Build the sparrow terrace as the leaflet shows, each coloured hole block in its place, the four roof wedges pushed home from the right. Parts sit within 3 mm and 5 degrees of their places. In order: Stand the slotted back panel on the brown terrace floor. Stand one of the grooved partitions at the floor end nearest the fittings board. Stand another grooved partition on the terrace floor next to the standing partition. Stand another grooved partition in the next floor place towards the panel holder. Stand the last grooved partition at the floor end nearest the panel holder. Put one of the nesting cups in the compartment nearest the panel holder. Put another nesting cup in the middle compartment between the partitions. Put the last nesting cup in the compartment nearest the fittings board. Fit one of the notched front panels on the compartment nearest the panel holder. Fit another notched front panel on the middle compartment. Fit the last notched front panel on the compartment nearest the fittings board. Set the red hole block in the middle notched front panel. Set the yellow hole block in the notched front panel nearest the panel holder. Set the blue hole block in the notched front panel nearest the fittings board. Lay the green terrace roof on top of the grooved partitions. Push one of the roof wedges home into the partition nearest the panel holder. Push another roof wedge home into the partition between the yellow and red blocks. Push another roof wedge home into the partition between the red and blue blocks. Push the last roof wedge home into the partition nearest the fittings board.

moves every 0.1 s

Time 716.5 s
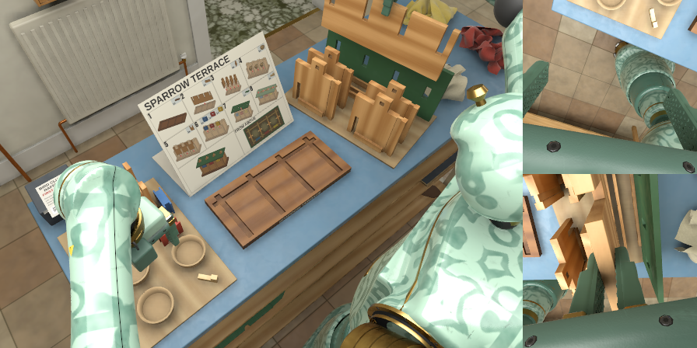C556 R580662486502600501563498578012e627621432 L450652308499600500568500574110e470616240

R472463474500488501500
R466473469500485500500
R462481466500483500500
R461485464500483500500
R461488464500483500500
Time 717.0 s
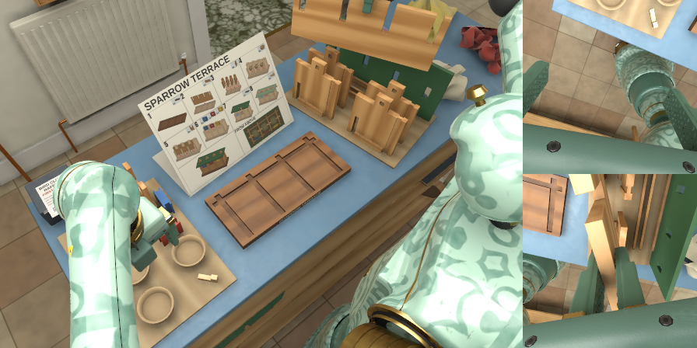C556 R561650469501600501538499593012e619613429 L450652308499600500568500574110e470616240

R461491463500482501500
R461497463500481501500
R461502464500481500500
R462508465500481500500
R463514466500482500500
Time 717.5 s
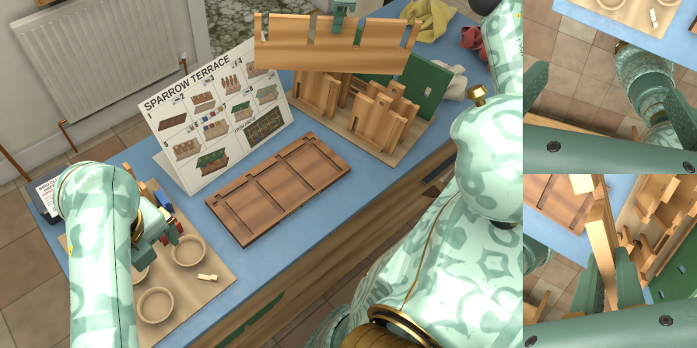C556 R539651450500600501503499600012e608611427 L450652308499600500568500574110e470616240

R464521467499482500500
R466525468499482500500
R467529469500482500500
R468531471500483500500
R469532471500483500500
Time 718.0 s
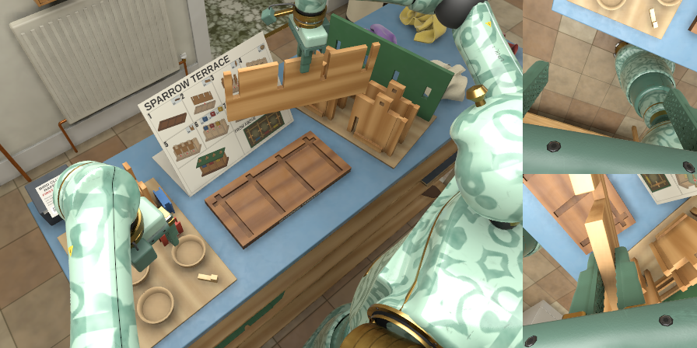C556 R520667434500600501470499595012e593617426 L450652308499600500568500574110e470616240

R469532471500483501500
R470533472500483501500
R471535474499484500500
R475540477500486500500
R480545482500489500500
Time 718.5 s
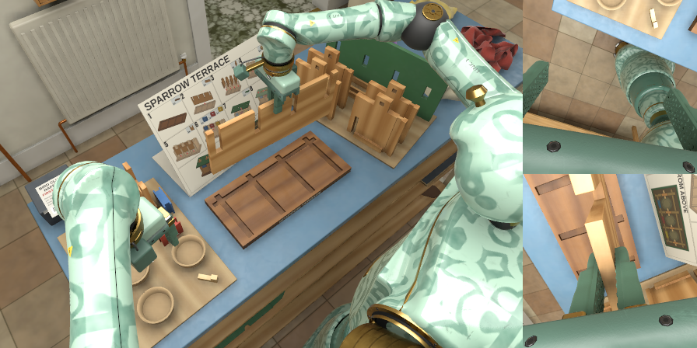C556 R505687420499600500443499582012e578627423 L450652308499600500568500574110e470616240

R487546488500493500500
R493545493500496500500
R497539498
R500532500
R501523500
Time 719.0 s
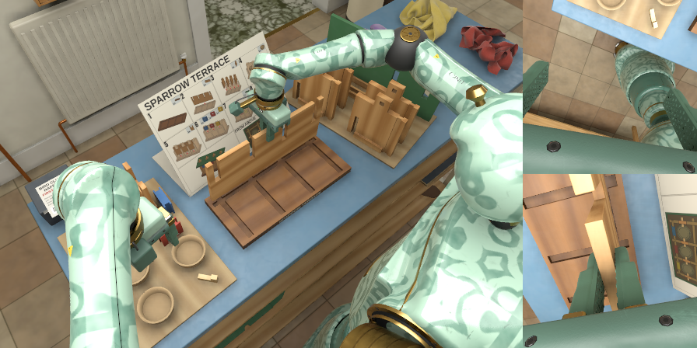C556 R501708417499600500439500579012e573640422 L450652308499600500568500574110e470616240

R501515500
R501506500
R501501500
hold
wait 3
R501500500
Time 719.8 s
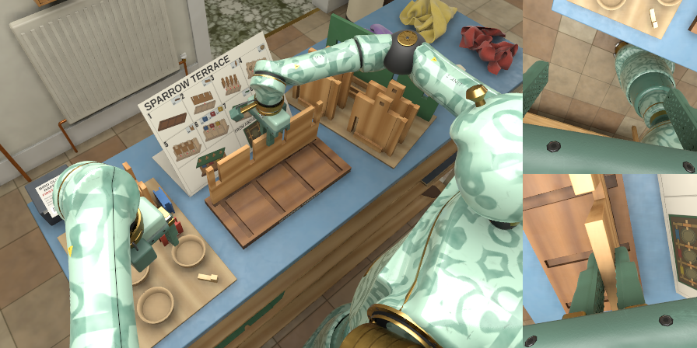C556 R502711417499600500439500579012e573642422 L450652308499600500568500574110e470616240

R501503500500499500500
R501505500
R501504500
R501502500
R501501500501500500500
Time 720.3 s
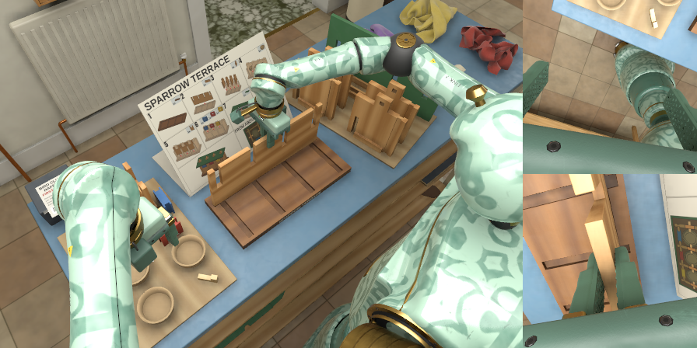C556 R502714417500600500438500579012e573644422 L450652308499600500568500574110e470616240

R501500500501500499500
R500500499501500499500
R499502499
R500503498
R500501499
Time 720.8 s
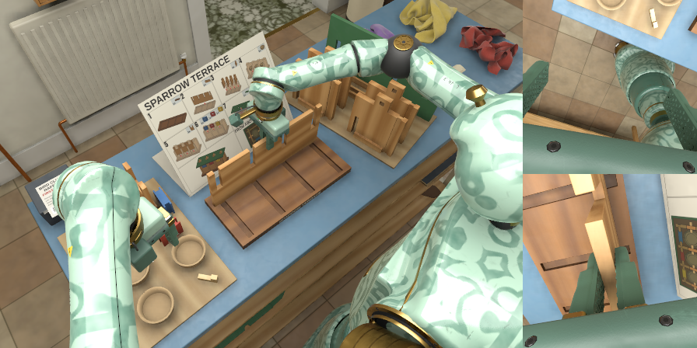C556 R502716417501600501438499579012e572645421 L450652308499600500568500574110e470616240

hold
hold
hold
hold
R501499499500500500528
hold
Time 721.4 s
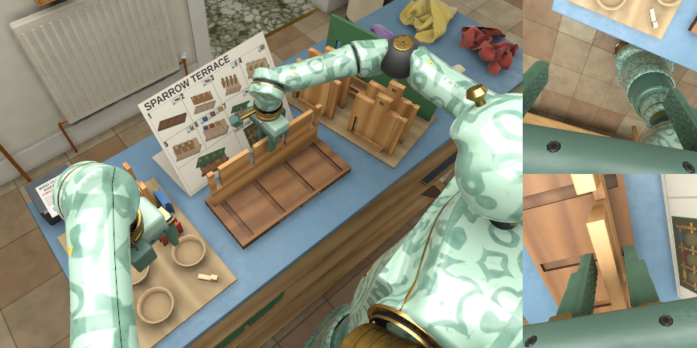C556 R502716417501600501438499579039e572645421 L450652308499600500568500574110e470616240

hold
R500500500
hold
hold
hold
